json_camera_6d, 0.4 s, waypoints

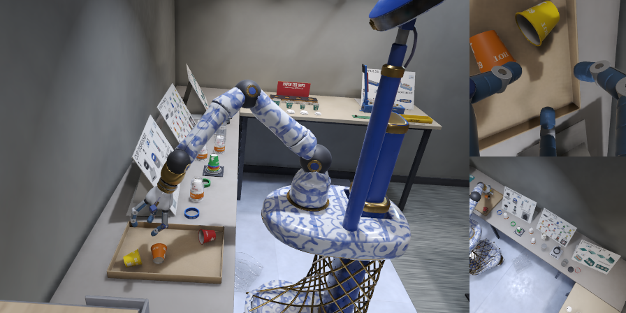R -291 226 1161, -47 84 29, -73 -55 41, 60, tips 0 -38 146, 33 19 147, -33 19 146. Base. Camera 877, 7 -88 -46
{"arm": {"position": [-0.291, 0.226, 1.161], "rotation": [-0.501, 0.019, -0.865, -0.728, -0.550, 0.409], "gripper": 0.060, "thumb": [0.000, -0.038, 0.146], "index": [0.033, 0.019, 0.147], "middle": [-0.033, 0.019, 0.146]}, "base": [0.000, 0.000, 0.000]}

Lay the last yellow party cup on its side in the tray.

{"arm": {"position": [-0.303, 0.252, 1.118], "rotation": [-0.463, -0.039, -0.885, -0.733, -0.544, 0.408], "gripper": 0.059, "thumb": [0.000, -0.038, 0.146], "index": [0.033, 0.019, 0.147], "middle": [-0.033, 0.019, 0.146]}, "base": [0.000, 0.000, 0.000]}
